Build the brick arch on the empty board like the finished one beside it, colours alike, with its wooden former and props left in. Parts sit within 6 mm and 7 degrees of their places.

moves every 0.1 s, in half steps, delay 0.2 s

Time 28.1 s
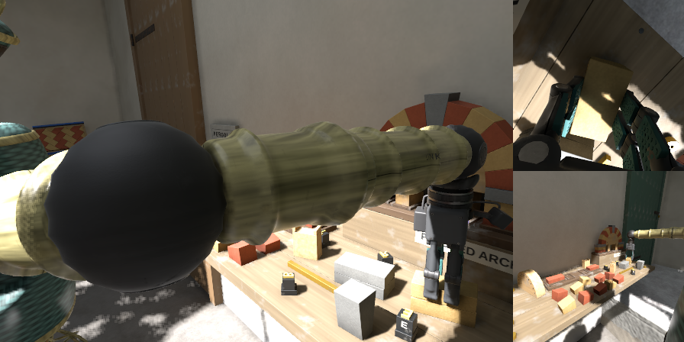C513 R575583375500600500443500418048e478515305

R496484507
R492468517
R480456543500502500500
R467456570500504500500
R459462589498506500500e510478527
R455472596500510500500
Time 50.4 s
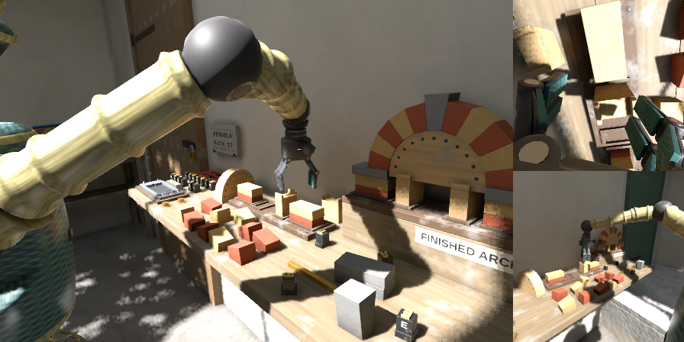C513 R528568487499600507400499492086e488485372

R530502495504538499500
R532502495504536499500
R531500497504536499500
R531498499504536499500
R531498497503538497500e497494503
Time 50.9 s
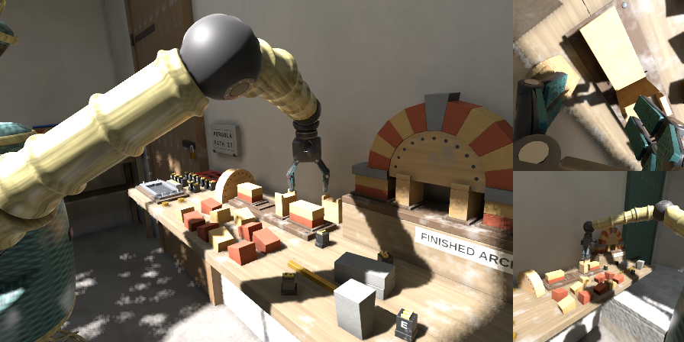C513 R536568485502599510404499527086e488484372

R530498497503536497500
R531496499505536497500
R531494499505536497500
R527494498503534497500
R527494498501530496500
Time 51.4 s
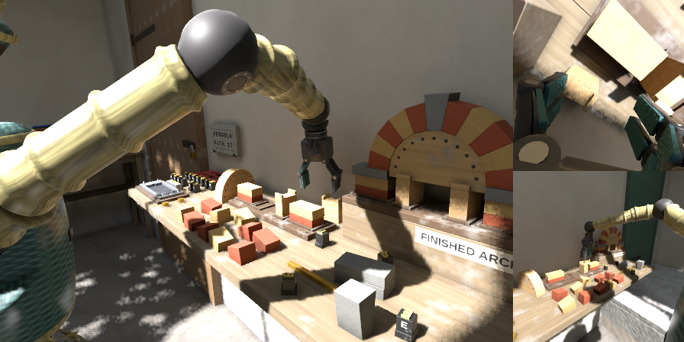C513 R545568485508599512419500559086e487482374

R523498497500524498500
R515502495502516499500e502504500
R507502496
hold
hold
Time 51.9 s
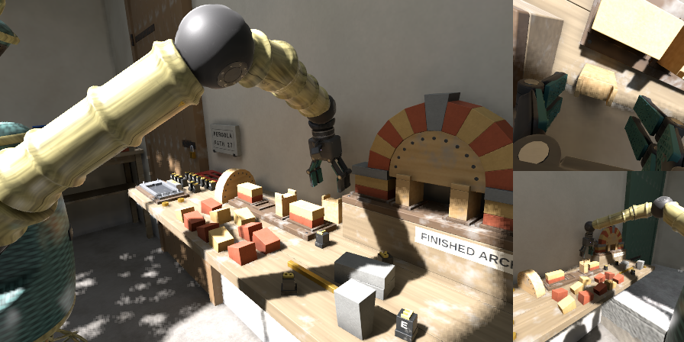C513 R551568484513598512434500575086e486481376

hold
R503522503498500500494
R507546504
R507558506
R503554505e515526508
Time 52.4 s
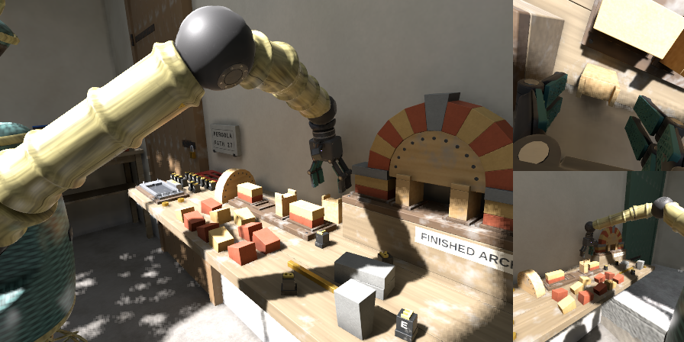C513 R552571484513599511434500575081e487483377

R500542502
R500528502
R500514502
hold
hold
